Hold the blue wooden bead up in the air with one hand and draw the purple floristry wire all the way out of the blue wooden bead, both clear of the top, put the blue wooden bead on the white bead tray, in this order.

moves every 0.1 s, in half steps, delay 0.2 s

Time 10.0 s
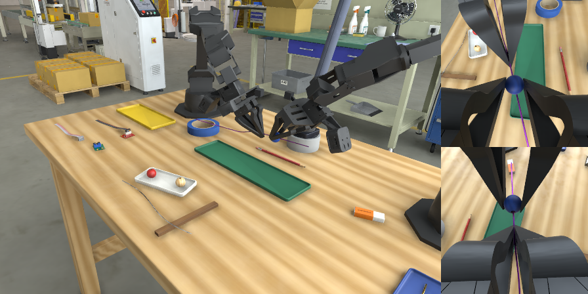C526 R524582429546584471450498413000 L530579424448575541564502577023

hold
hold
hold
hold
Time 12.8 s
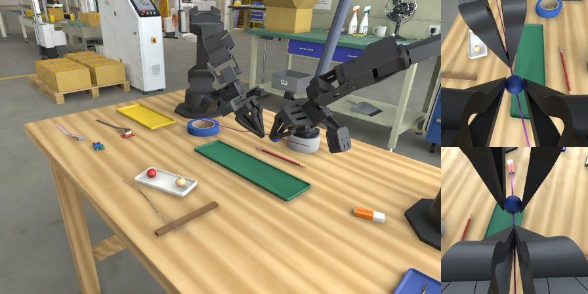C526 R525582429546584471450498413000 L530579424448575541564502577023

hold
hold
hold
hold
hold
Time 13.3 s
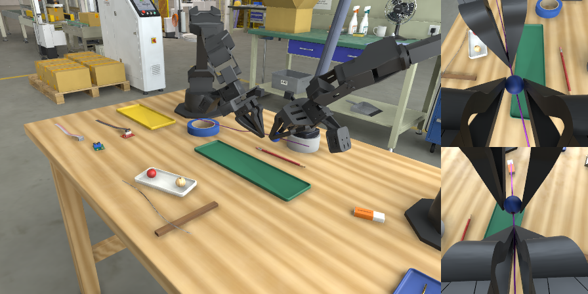C526 R525582428546584471450497413000 L530579424448575541564502577023

hold
hold
hold
hold
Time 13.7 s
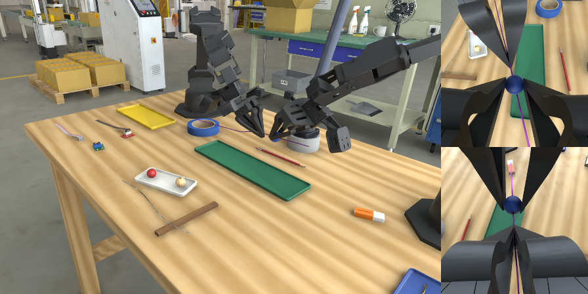C526 R525582428546584471450497413000 L530579424448575541564502577023

hold
hold
hold
hold
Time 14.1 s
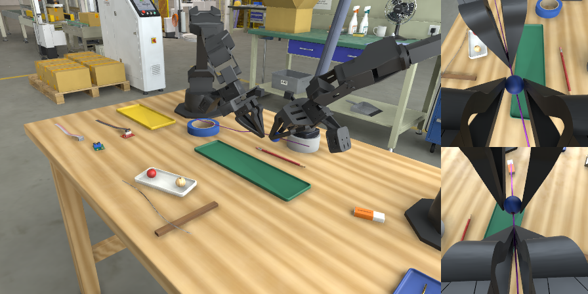C526 R525582428546584471450497413000 L530579424448575541564502577023

hold
hold
hold
hold
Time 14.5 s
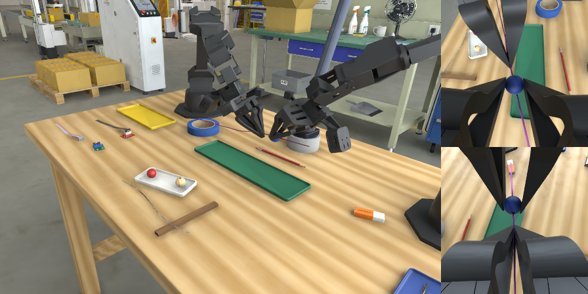C526 R525582428546584471450497413000 L530579424448575541564502577023

R498472499493500499500
R492462504
R476454514491500498500
R455446525
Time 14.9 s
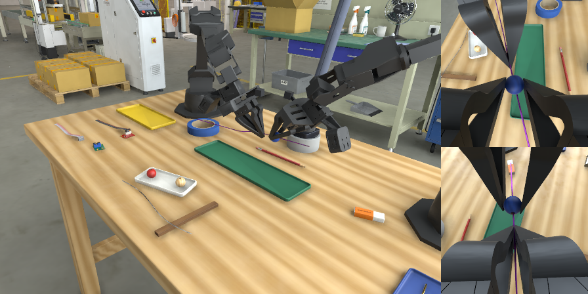C526 R525582428546584471450497413000 L529579424448575541564502577023

R435446534
R424446541490502499500
R420446543
R419448544490502499500
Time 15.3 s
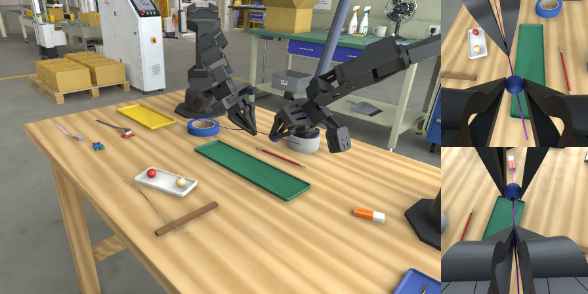C526 R519582432547584472451498413000 L530579424448575541564502577023

R422448544
R427450541
R442452535490502499500
R457454527
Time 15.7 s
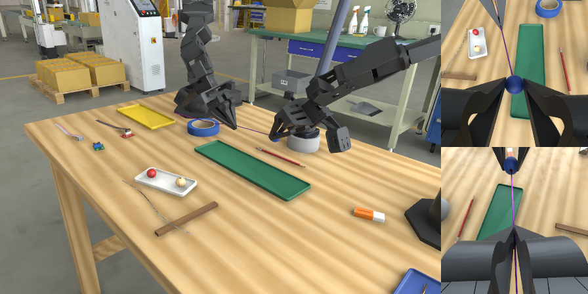C526 R507581438546584471450497413000 L530579424448575541564502577023

R475456518
hold
hold
hold
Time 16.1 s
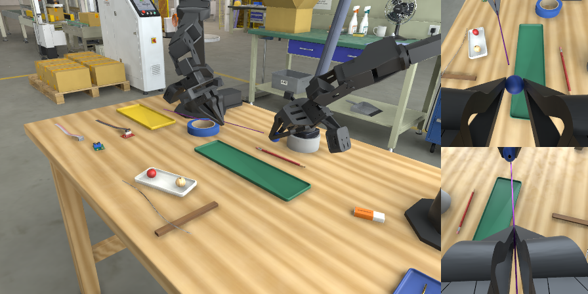C526 R500580442546584470450497414000 L529579424448575541564502577023

R509468508491504498500 L483488496502496501500
R518480513493508499500 L464486491500494500500
R537504521496518499500 L429482482503488497500
R557526529497528500500 L396482475502482494500
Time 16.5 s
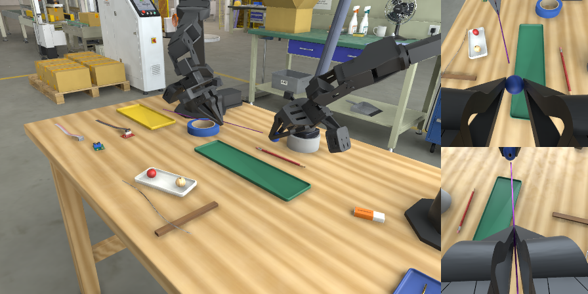C526 R500581443546584470449497414000 L529579424448575541564502577023

R569550529499532502500 L369488476502480491500
R573564525499530502500 L354494482502480488500
R576564512497526500500 L348504495502482488500
R577560499494522501500 L347514508502484488500
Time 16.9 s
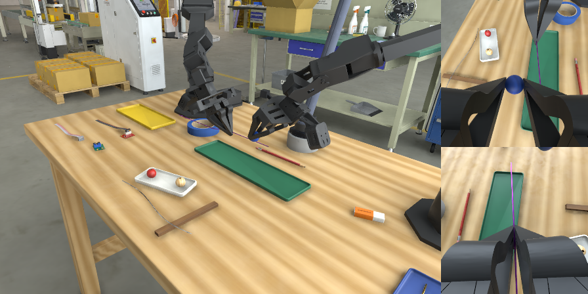C526 R508590447541585467437500422000 L515578421448577537557498582023

R575552485493518499500 L350524524499486489500
R567542475490514499500 L354532535498488490500
R553526474 L360538542498488493500
R536514478493506499500 L366542545498488496500
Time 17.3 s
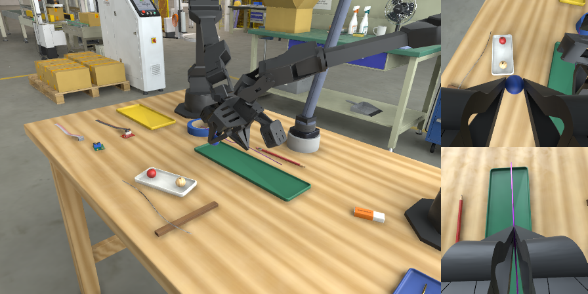C526 R519600446536585461428499431000 L492582422451581533548494587023

R524500481 L377548541498488499500
L394554534499490502500
R509486486 L416554526499494504500
L438550518
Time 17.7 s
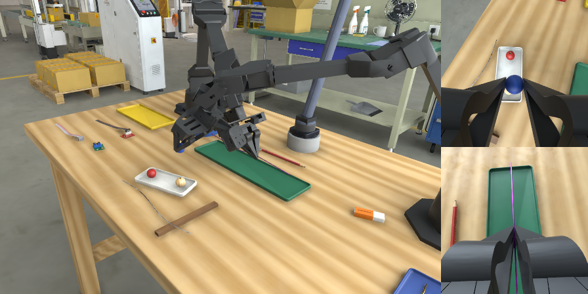C526 R524605445535584459426498433000 L472591428453583529542492591023

L456534513
L470518508
hold
L488488505
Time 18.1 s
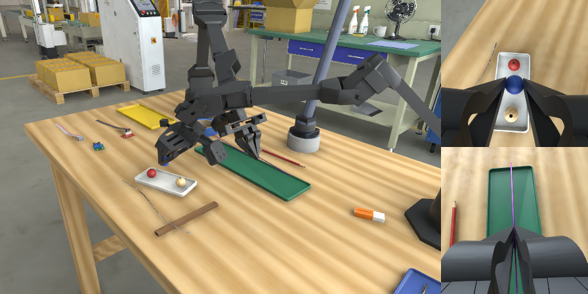C526 R524605444535584458426497433000 L463601431452583527540493591023

hold
hold
R503492490 L497492503
R503500490 L502506501500500503500
R502516491 L504524498
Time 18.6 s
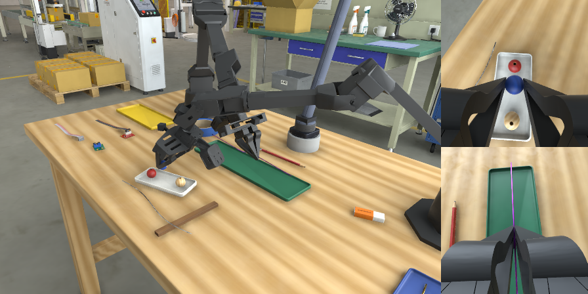C526 R524605444535584458426497433000 L462603431452583527540493591023

R502528494 L504532498
R500534497498500499500 L501530498
R498532499 L498526499500498503500
R498520499500500500500 L498518499
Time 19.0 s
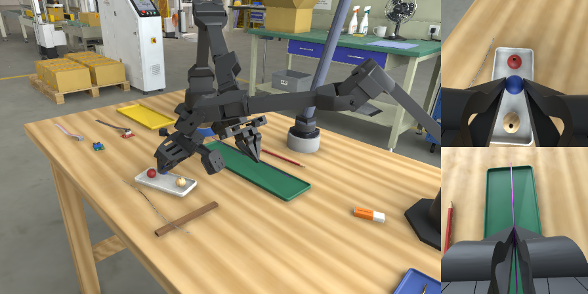C526 R525607443535583457426497433000 L463607431452583527540493591023

R498512499 L498510499
hold
hold
hold
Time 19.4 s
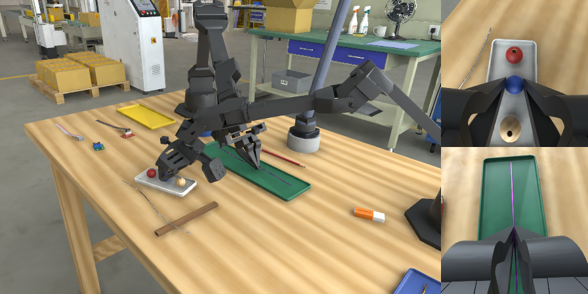C526 R525612443535584458426497433000 L463611430451583527540494592023

hold
R500486497496500499500 L500486500502500501500
R499480494496500499520 L497474500502500504513
R499478494 L497472500
R499476494
L496468502
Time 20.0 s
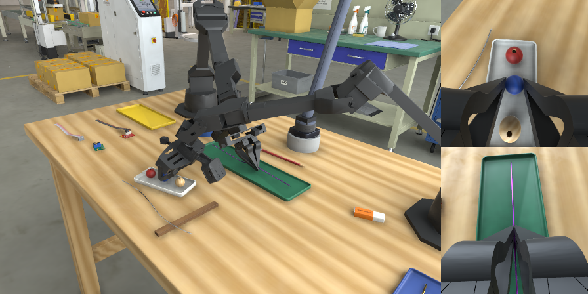C526 R525612443535584458426497433003 L463611430451583527539494592025

R501472493494500498500 L494464501
R502456491493500496500 L494448501501500508500
R501436490488500495500 L492424501503500513500
R498404490482500493500 L493390499506502518500
